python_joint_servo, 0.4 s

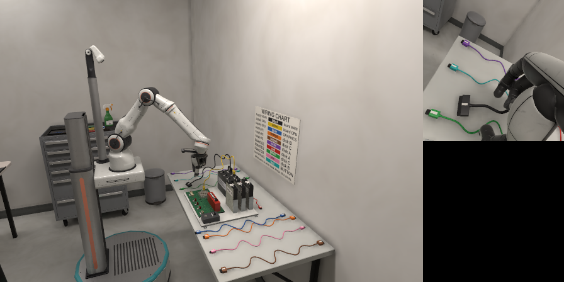R joints 30 32 105 -120 -80 72, 507 -126 101, -6 3 -100, 18 98 2, 36, tips 21 27 165, 21 106 166, 9 62 105, -14 57 94, -30 55 84. Torso joints 535. Base. Camera 62 -1672 814, 33 90 -29, 94 -35 -1
arm.servo_j([0.532, 0.550, 1.826, -2.088, -1.390, 1.252])
arm.gripper.move(0.036)
arm.move_thumb(0.021, 0.027, 0.165)
arm.move_index(0.021, 0.106, 0.166)
arm.move_middle(0.009, 0.062, 0.105)
arm.move_ring(-0.014, 0.057, 0.094)
arm.move_little(-0.030, 0.055, 0.084)
torso.move(0.535)
base.move(0.000, 0.000, 0.000)

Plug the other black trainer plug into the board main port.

arm.servo_j([0.431, 0.679, 1.700, -2.247, -1.543, 1.240])
arm.move_thumb(0.021, 0.027, 0.164)
arm.move_index(0.021, 0.107, 0.166)
arm.move_ring(-0.014, 0.058, 0.093)
